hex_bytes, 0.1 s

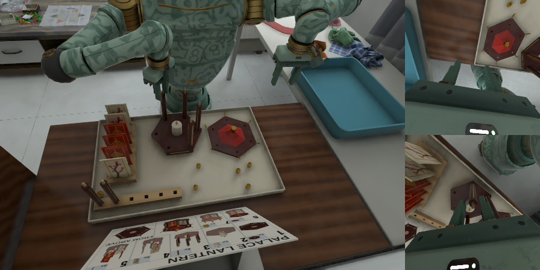R -104 546 577, 1 100 0, 46 0 89, 32. L 308 471 589, 1 100 0, -99 1 -11, 52. Base. Camera 721, 6 80 59, 100 -7 0

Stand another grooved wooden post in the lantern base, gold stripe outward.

7FC7E46CD800800800B4C800800800800800800863800800800
